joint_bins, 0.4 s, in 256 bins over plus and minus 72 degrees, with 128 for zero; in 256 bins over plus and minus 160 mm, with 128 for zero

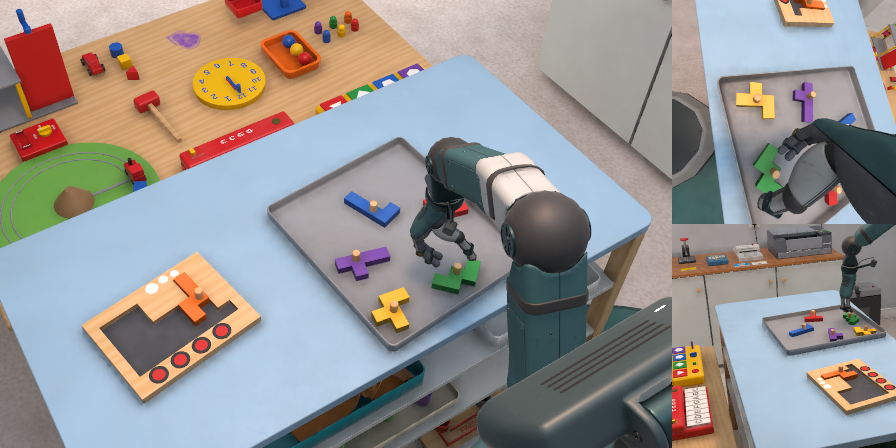R joints 34 16 112 48 -55, 399 -226 92, -51 -27 -82, 78 25 -57, 58, tips 15 10 125, 23 82 125, 7 83 125. Torso joints 490. Base. Camera -84 586 1277, 44 -47 -77, -73 -69 0

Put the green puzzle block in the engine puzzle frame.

135 117 149 89 177 90 128 133 128 128 123 128 128 123 128 128 128 128 128
